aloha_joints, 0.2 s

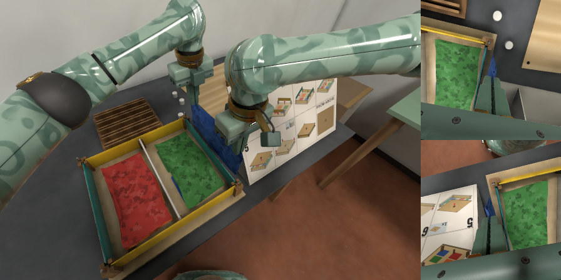R joints 111 25 -102 114 126 -95 83, 413 -67 165, 0 0 -100, -54 84 0, 2. L joints 90 6 -70 60 117 -127 -53, 592 49 165, 0 0 -100, 53 -85 0, 2. Torso joints 289. Base. Head 0 52. Camera 161 -1 518, 62 0 -79, 0 -100 0
[1.564, 0.111, -1.215, 1.048, 2.039, -2.218, -0.918, 0.02, 1.945, 0.438, -1.785, 1.983, 2.200, -1.657, 1.443, 0.02, 0.289, 0.000, 0.000, 0.000, -0.001, 0.906]

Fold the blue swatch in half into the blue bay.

[1.528, 0.165, -1.213, 1.131, 2.017, -2.194, -0.909, 0.00, 1.928, 0.402, -1.801, 1.992, 2.160, -1.638, 1.482, 0.01, 0.289, 0.000, 0.000, 0.000, -0.001, 0.906]
